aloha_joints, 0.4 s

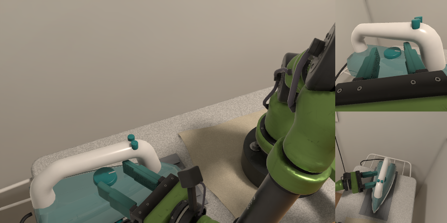R joints -52 48 -17 130 -105 93 -34, 340 -22 982, 48 -88 -1, -88 -48 0, 49. Camera 433 380 1477, -32 -69 -65, -91 42 0
[-0.915, 0.832, -0.302, 2.274, -1.826, 1.624, -0.592, 0.52]

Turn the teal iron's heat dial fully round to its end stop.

[-0.880, 0.846, -0.342, 2.316, -1.925, 1.571, -0.502, 0.41]
